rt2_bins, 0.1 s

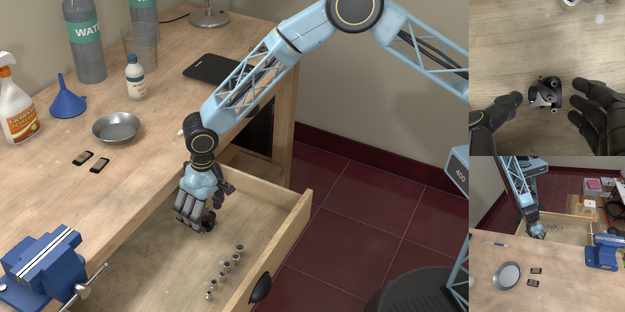R 762 -291 764, 0 1 -100, 82 58 0, 75, tips 0 -51 176, 30 47 178, 0 47 178, -30 47 178. Camera 935 712 1823, -19 -74 -64, -97 25 0

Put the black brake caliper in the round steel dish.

0 128 128 124 128 128 128 138 128 131 127 128 127 128 128 126 128 128 127 128
